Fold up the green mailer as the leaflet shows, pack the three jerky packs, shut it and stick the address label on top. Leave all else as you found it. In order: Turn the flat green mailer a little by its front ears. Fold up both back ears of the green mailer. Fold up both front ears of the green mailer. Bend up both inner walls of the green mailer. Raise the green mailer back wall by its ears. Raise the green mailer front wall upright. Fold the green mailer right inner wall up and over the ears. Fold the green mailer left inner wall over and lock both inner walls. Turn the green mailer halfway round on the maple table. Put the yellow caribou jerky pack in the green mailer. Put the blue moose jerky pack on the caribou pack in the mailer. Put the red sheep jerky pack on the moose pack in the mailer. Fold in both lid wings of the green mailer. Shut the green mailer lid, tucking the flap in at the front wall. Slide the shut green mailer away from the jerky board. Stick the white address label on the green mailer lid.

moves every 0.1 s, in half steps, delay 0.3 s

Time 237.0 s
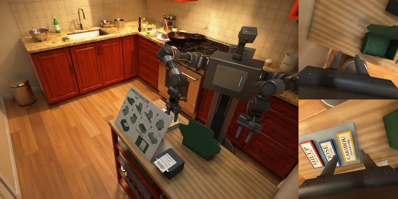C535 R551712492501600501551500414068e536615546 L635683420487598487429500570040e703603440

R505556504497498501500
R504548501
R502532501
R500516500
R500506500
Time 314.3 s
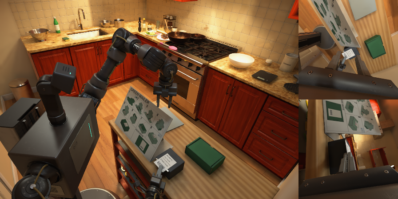C535 R526710395531505595502400505000e484684273 L527642436500600500600500490038e477572477

R500500500 L502500501
R498496499 L520504502503508497500
R498490499 L541512505508516496500
R495482496 L563518506513524494500
R492474491 L578522506513528492500
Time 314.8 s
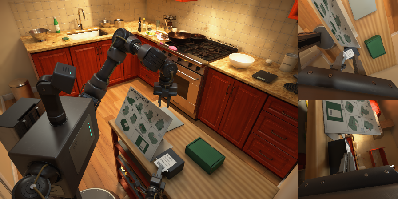C535 R526710395531505595502400505000e484684273 L529642436500600501599500488030e478572476

R485464489e498474480 L585524509513530492500
R480454485e495466475 L587524511516532490500
R475448481 L583524510516532490500
R480448485 L579528509514530490500e542532461
R527466509498500499500 L575540508513528492500e546542475
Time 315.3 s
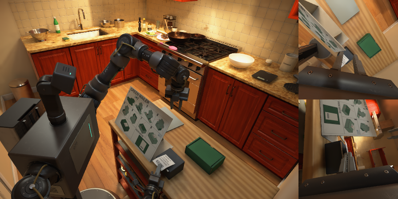C535 R524704393531505595502400505000e484681270 L546647438506599510594497467030e484574465

R581488537 L571550508511524491500e547546486
R613502554 L566562509511522493500e546550494
R617506555497500501500 L560568509509520492500e546554502
R615504552496500501500 L555570505509520492500e545556504
R612502551 L551570504509520492500e545558504
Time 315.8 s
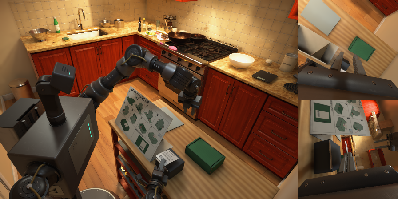C535 R531695395531506595502400506000e487674271 L565656440517597519583496444030e495583455

R614502552497500501500 L551570504508520494500e542558501
R615504552497500501500 L553572507508520494500e540562498
R615504552 L553572507508520494500e537562497
R613504554496502501500 L551570504508518494500e535566497
R597504544 L543558504508516494500e528560497
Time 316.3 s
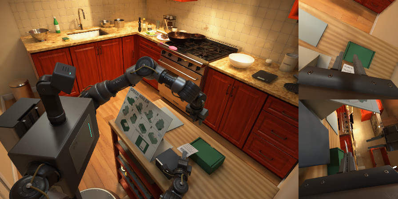C535 R564696410530508595503400508000e501672298 L581677442526594523570498429030e508601455

R575502535 L533546502506512496500e521550499
R542502518 L518526502503506497500e510528501
Le504510501
R501500498
hold
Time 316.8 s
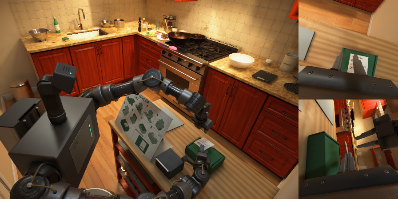C535 R585697420530510595503401510000e506672324 L590690443532592524561500421030e514613454

hold
hold
L499500502
hold
hold
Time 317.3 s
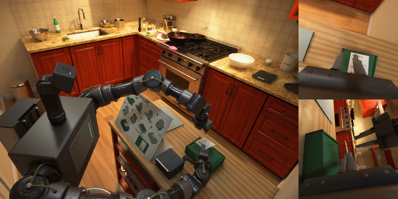C535 R586697420530510595503401510000e506672327 L591690443532591525561500421030e515615454

hold
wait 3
L501500498
hold
hold
hold
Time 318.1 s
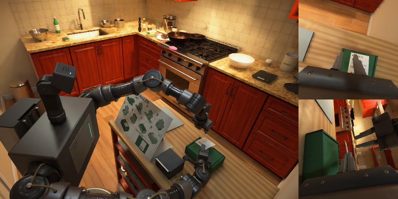C535 R585697420530510595503401510000e506672327 L590690443532591525561500421030e515615454

R500508500 L509510492
R500516500 L519522481500502500500
R500524500 L529534469
R501528498 L534542467e514564437
R498530499 L532548466e512574432
R500528500 L525552475
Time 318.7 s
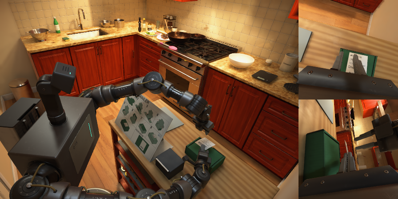C535 R585699420530510595503401510000e505674328 L592693441532591524561500420030e516618451

R499524502 L516552484
R500518500 L506550494
L500542500501500498500e503534497
R500504500 L500528500
L500518500
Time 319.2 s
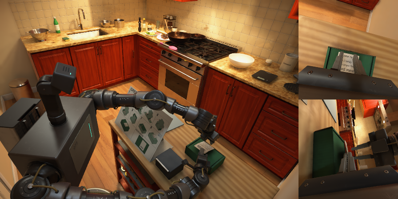C535 R586706420530510595503401510000e504679332 L599706434532592524560500420030e519636436

L500512500
L499508502
L499508502
R498498499
hold
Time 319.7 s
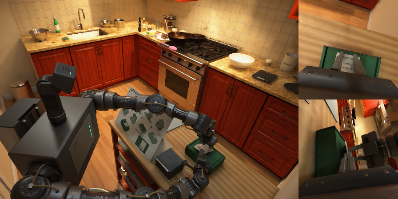C535 R586707420530510595503401510000e503679333 L600712434533591524560500420030e519639437

hold
R498498499500498500513
hold
hold
hold
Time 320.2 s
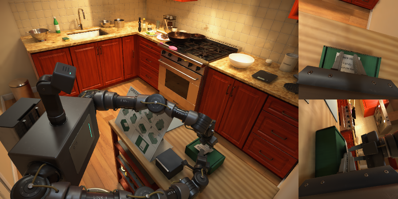C535 R586707420531511595503401510000e503679333 L600712434533591524560499420030e519639437

hold
R499496497
R496494492
R487494483
R476494471
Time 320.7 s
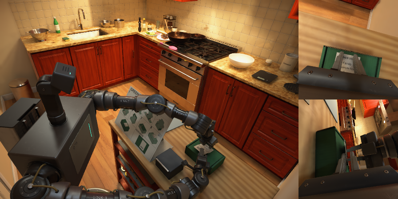C535 R585707420530511595503401510013e503679333 L600712434533591524560500420030e519640437

R462484454
R454468441 L500502500
R459444440 L498494499
R470426450 L495486496
R481426462 L484480491
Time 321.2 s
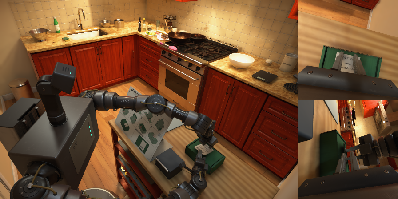C535 R580705414530511595503401510013e504677318 L600712434533591525560500420029e519640437

R484438472 L474484483
R490468484 L469494477
R497488495 L469510477
L480518483
L492520493
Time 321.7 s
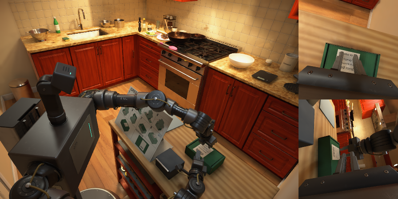C535 R573689402530511595503401510013e502667297 L597709432533591525560500420030e519635440

L496514499
L498506499
R500500500 L496498499
L495490496
L487482489
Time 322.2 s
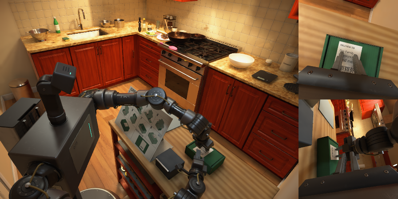C535 R573688402530511595503401510013e502666296 L592712428533591525560500420029e519634442

L476482482
L471496480
L473510481
L481522487
L492522493
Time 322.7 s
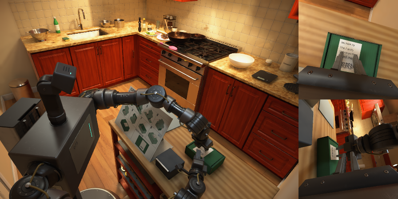C535 R573688402530511595503401510013e502666296 L590709426533591525560500420030e519631443

L497514497
L498514499
hold
hold
hold
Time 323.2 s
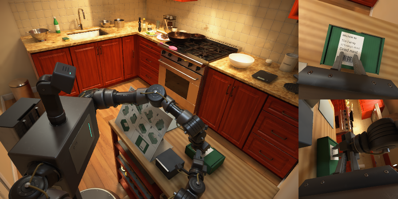C535 R572688402530511595503401510013e502666296 L586712423534591525560500420030e519631444

hold
R504502501
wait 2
R503500499
hold
R503500499500500500527 L498510499499500502510
L498490499
L498466499499500504500
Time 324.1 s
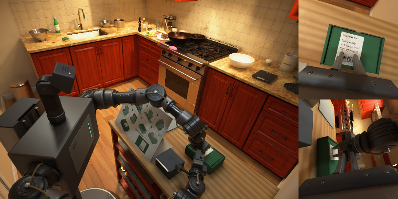C535 R573688402530511595503401510013e502666296 L586712423534591525560500420030e519631444

L494432504496500505500
L485412508493500508500e484434511
Re501492503 L477406513492500512500e479428518
R499500502 L474410515489500513500e477428518
L477426513489500513500e479440514
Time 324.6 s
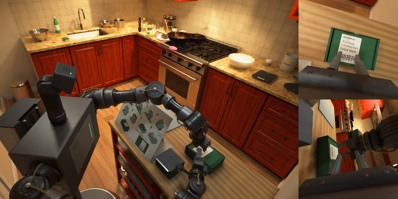C535 R573688401530511595503401510040e502666296 L584700424530593523560500420040e517623445

L481442513492500512500
L489468507
hold
L500500500
hold
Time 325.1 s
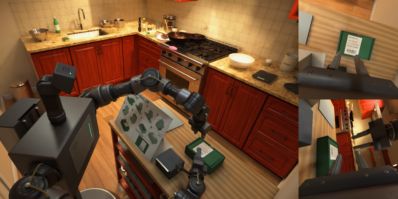C535 R573688402530511595503401510040e502665297 L579683427522596516560500420040e513611448

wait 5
R498498499
hold
hold
hold
hold
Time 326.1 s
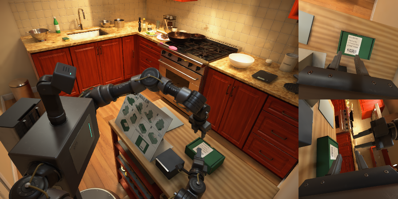C535 R573688402530511595503401510040e502665296 L579683427521596516560500420040e513610448

hold
hold
hold
hold
hold
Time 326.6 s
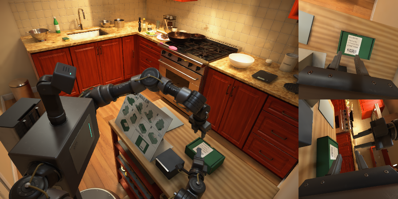C535 R573688402530511595503401510040e502665296 L579683427521596516560500420040e513610448

hold
hold
hold
hold
hold
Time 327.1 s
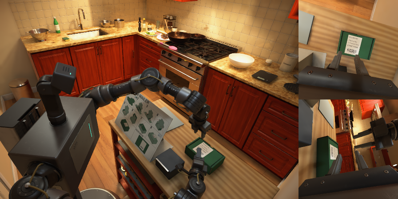C535 R573688402530511595503401510040e502665296 L579683427521596516560500420040e513610448

done
